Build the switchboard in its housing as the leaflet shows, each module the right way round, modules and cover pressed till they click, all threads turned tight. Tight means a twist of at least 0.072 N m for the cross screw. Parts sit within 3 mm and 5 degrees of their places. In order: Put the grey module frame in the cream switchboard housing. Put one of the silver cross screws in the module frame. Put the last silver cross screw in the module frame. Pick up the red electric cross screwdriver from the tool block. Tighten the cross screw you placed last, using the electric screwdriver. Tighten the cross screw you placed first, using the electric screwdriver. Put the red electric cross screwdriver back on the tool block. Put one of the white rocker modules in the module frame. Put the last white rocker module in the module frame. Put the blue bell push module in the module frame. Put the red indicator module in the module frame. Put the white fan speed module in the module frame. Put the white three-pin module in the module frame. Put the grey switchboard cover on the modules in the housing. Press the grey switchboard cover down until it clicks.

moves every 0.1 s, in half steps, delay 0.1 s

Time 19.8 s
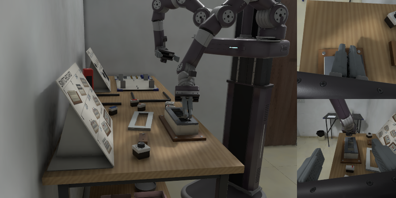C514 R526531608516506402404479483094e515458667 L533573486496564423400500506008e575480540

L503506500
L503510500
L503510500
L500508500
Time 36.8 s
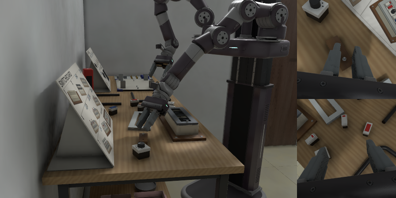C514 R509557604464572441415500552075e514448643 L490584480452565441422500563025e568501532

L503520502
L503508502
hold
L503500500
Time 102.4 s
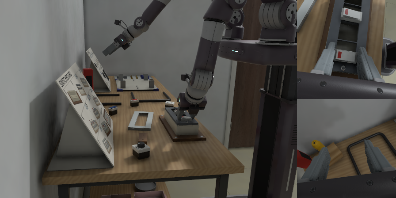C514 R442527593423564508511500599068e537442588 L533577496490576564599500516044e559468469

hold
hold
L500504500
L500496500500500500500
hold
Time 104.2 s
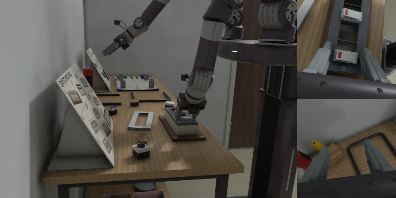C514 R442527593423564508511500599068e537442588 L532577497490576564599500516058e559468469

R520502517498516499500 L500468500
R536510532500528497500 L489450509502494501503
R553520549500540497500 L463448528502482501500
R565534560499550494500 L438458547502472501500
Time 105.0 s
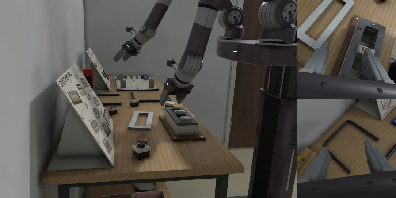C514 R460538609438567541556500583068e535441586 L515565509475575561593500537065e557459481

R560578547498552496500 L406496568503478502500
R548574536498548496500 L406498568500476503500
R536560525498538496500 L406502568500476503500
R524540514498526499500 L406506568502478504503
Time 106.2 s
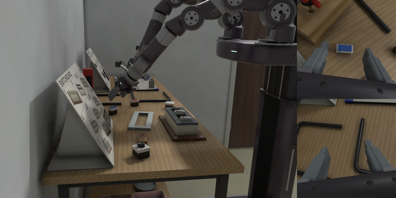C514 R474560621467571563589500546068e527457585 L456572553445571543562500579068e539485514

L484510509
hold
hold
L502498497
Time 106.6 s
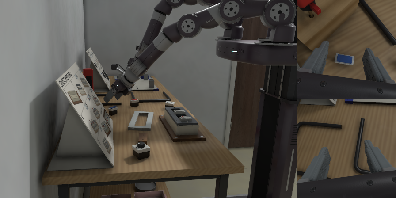C514 R474560621467571563589500546068e527457585 L451575556441571539555500583068e537491518

hold
hold
R502498497 L505498496
L506498495
R502496497
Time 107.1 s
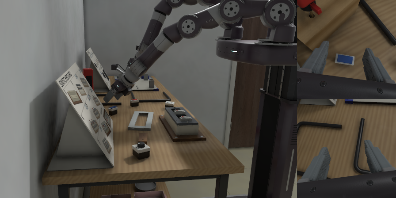C514 R474560621467571563589500546068e527457585 L451575556441571539555500583068e538491517

hold
hold
L503516502500502500492
L505536506
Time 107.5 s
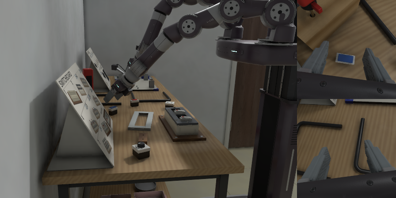C514 R474560621467571563589500546068e527457585 L451575556441571539555500583068e538491517

L507544505
L503534502500500503500
L503520500
hold
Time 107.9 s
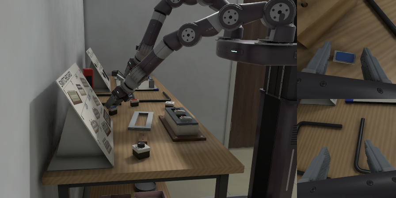C514 R474560621467571563589500546068e527457585 L452583557442571540556500583060e538500518

hold
L504496498500500500473
hold
hold
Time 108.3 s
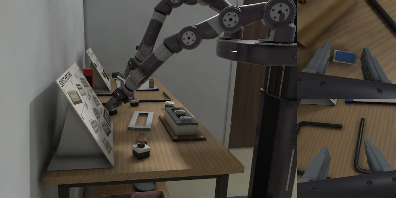C514 R474560621467571563589500546068e527457585 L452584557441571540556500583058e539501518

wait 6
L504496498
hold
hold
L504472498
L508446496500504500500
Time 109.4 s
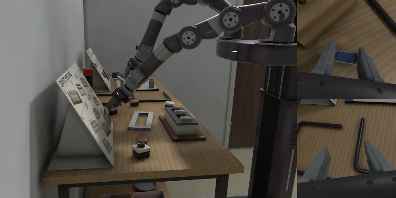C514 R474560621467571563589500546068e527457585 L452584557441571540556500583044e539501518

L530422489500514500500
L553412481500524500500
L575414469501530498500
L594428460501532496500
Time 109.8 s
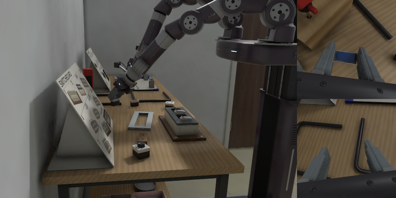C514 R474560621467571563589500546068e527457585 L456570555444570544563501578044e540484515

L604444456501530496500
L608458454501530498500
L612472451501530498500
L615480451501528498500
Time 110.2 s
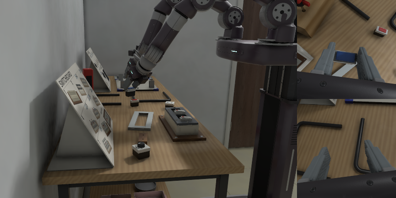C514 R474560621467571563589500546068e527457585 L479556544456570556579502561044e549461504

L615488451501528498500
L615496451500528497500
L615506451501530496500
L615514451502530497500
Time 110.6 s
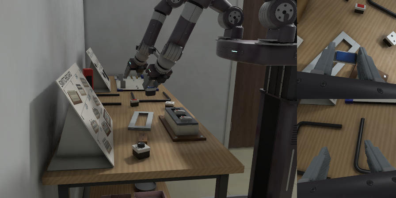C514 R474560621467571563589500546068e527457585 L500555535466570562588502547044e555455497

L608522454501532498500
L597530458501532498500
L578532469501528498500
L553530481501522498500
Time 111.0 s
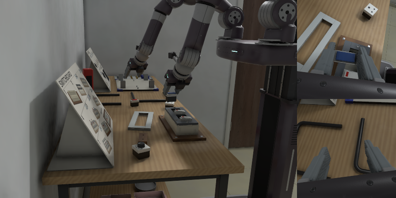C514 R474560620467571563589500546068e527457585 L524560523483570569597501524044e559456486

L529518491498514499500
hold
hold
hold
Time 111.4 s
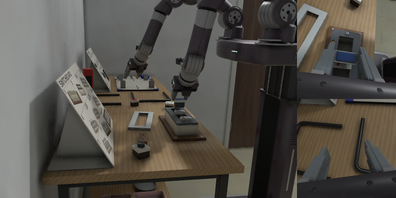C514 R474560620467571563589500546068e527457585 L529564521489571570599500516044e558458485

hold
hold
L500500500
hold
L502500501
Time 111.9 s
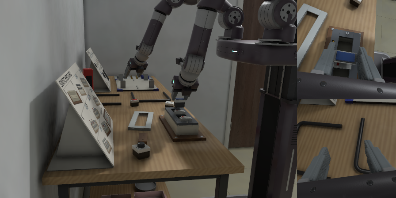C514 R474560620467571563589500546068e527457585 L529564522489571570599500515044e558458485

hold
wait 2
L501500508
L500504517
L500508517
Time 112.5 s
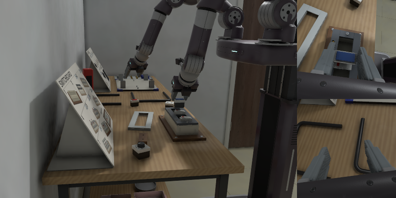C514 R474560620467571563589500546068e527457585 L528564523489571570599500515044e558459486

L500510510
L502508504
L503502500
hold
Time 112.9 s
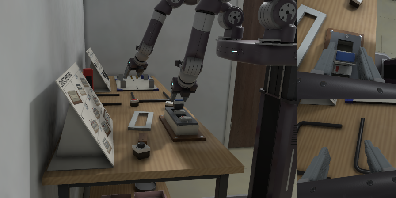C514 R474560620467571563589500546068e527457585 L528566525489571570599500515044e557461487

hold
hold
L500504500
L500508500
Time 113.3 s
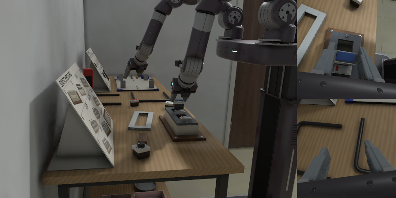C514 R474560620467571563589500546068e527457585 L528566525489571570599500515044e557460487

L503510500
L503510500
L503510500
L503508500
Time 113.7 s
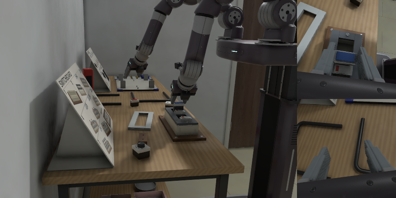C514 R474560620467571563589500546068e527457585 L528569525489571570599500515044e557463487

L503510500
hold
hold
hold
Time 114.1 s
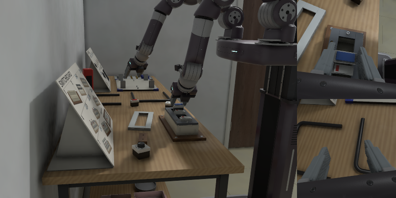C514 R474560620467571563589500546068e527457585 L528571525489571570599500515044e556465487

L503512500
L503526500
L503528500
L503522500500500500500
L503516500
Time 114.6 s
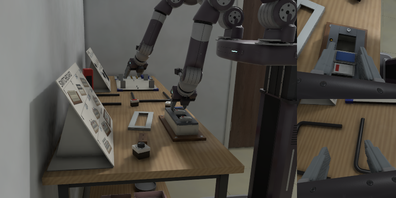C514 R474560620467571563589500546068e527457585 L528576525489571570599500515044e555470487

L503514500
L503514500
hold
hold
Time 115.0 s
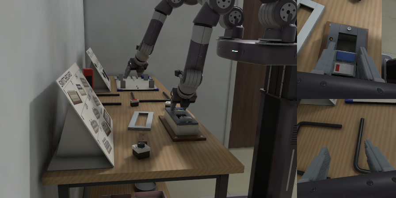C514 R475560621467571563589500546068e527457585 L528576525489570571599501515044e555471486

hold
hold
L503504500498500499500
L501498498500500500500
L501496498
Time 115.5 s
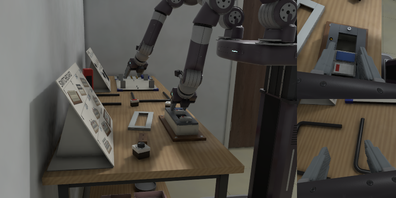C514 R474560621467571563589500546068e527458585 L528576525489570571599500515044e555471486

hold
hold
hold
hold
L501496498502500501514
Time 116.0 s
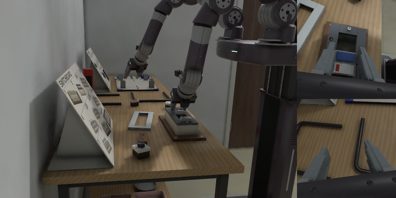C514 R474560620467571563589500546068e527457585 L528576525489570571599500515044e555470486

hold
L501496498500500500500
hold
L503488502
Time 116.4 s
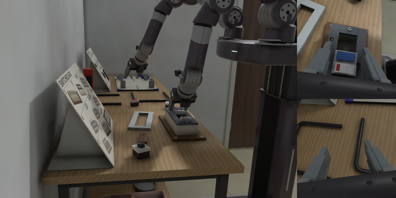C514 R474560620467571563589500546068e527457585 L528576525489569571599501515058e555470486

L503468502
L494444501500498500500
L479426502502494501503
R504498488 L456420503503490500506
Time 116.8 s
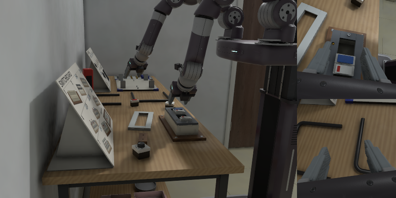C514 R474560620467571563589500546068e527457585 L527567525487569571599501517058e556464487

R506500467 L431426505503486500500
R508508442 L411438509504486501500
R511520422500498500500 L398454509504486501500
R511538418 L394470509504486501503
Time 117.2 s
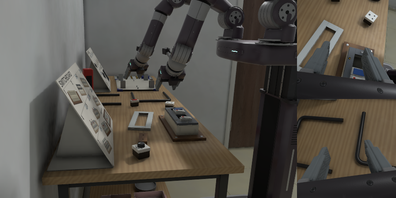C514 R476562609467571563588500547068e527459577 L508552527480568571596500528064e554453489

R510558429 L391482509503486502500
R508564450 L388494510503484502500
R505554472 L388504510503484502500
R504534488 L395516510502484504500
